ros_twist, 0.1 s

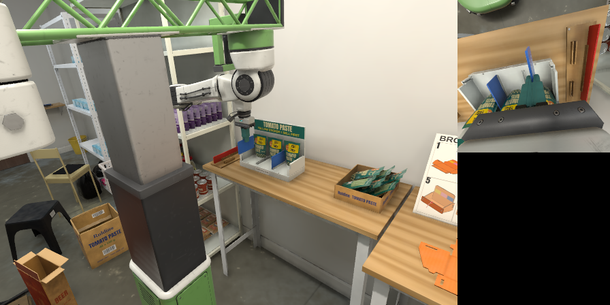R 612 291 172, 1 1 -100, 5 100 1, 3. Base. Camera -354 -544 631, 65 66 -38, 68 -73 -9

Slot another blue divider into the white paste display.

twist: {linear: {x: 0.068, y: -0.114, z: -0.017}, angular: {x: 0.00, y: 0.00, z: 0.00}}
gripper: {position: 0.000}
cmd_vel: {linear: {x: 0.000, y: 0.000}, angular: {z: 0.00}}
